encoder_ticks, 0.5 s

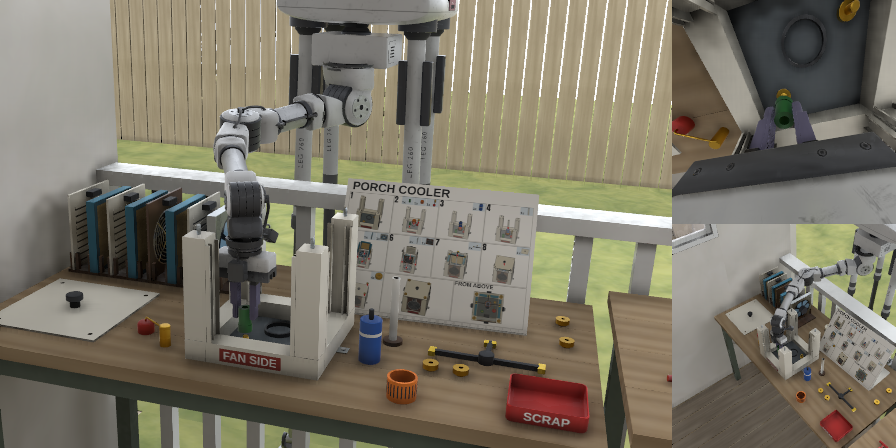R joints 33 86 -100 62 -89 79 -150, 887 -19 71, 0 1 -100, 1 100 1, 24. Torso joints 671. Base. Camera 2147 493 658, -93 -25 -29, -27 96 3
2419,3025,913,2750,1039,2949,342,24,671,0,0,2048

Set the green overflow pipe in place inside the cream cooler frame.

2419,3017,908,2750,1034,2940,344,19,671,0,0,2048
